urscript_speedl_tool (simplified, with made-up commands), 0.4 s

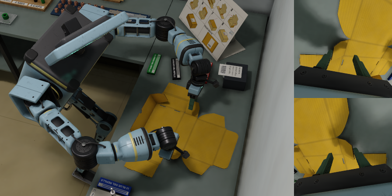R 44 1367 740, 11 96 25, -40 27 -88, 61. L 161 1365 996, -12 96 -24, -39 -27 -88, 61. Base. Camera 2229, -4 80 60, 100 4 0

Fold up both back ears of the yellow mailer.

right: speedl(in_tool([-0.001, 0.023, -0.025, 0.07, 0.00, 0.00]), a=5)
right: rq_move(115)
left: speedl(in_tool([0.000, -0.025, -0.025, -0.06, -0.01, -0.01]), a=5)
left: rq_move(115)
set_base([0.000, 0.000, 0.000])
